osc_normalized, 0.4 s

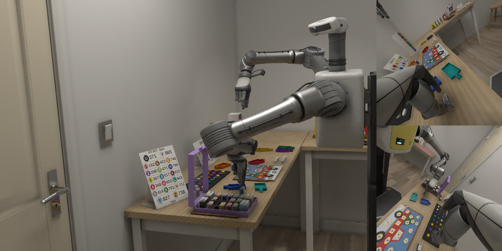R 523 -394 344, 1 1 -100, 7 100 1, 23, tips 14 24 134, 16 79 135, 6 46 80, -11 44 71. L 446 4 60, 0 0 -100, -7 100 0, 18, tips 15 -26 134, 16 -75 136, 7 -47 80, -11 -43 71. Base. Camera -30 1755 609, 37 -91 -16, -93 -37 -6

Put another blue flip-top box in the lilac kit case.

[0.000, 0.000, 0.000, 0.000, 0.000, 0.000, 0.56, 0.000, 0.000, 0.000, 0.000, 0.000, 0.000, 0.000, 0.000, 0.000, 0.000, 0.000, 0.000, -0.006, 0.002, -0.107, 0.000, 0.000, 0.014, 0.46, -0.006, 0.031, 0.000, 0.000, -0.032, 0.000, 0.000, 0.000, 0.000, 0.000, 0.000, 0.000, 0.000, 0.000, 0.000]
